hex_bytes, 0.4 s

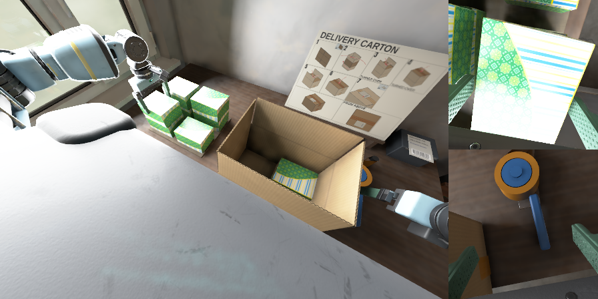R 404 372 83, 26 87 43, 86 0 -52, 110. L -277 419 504, 0 100 0, -55 0 -84, 110. Base. Head 31 57. Camera 574, 0 84 54, 100 0 0

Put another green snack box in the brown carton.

8008008008008008000008048018038008008001CF800800800800800
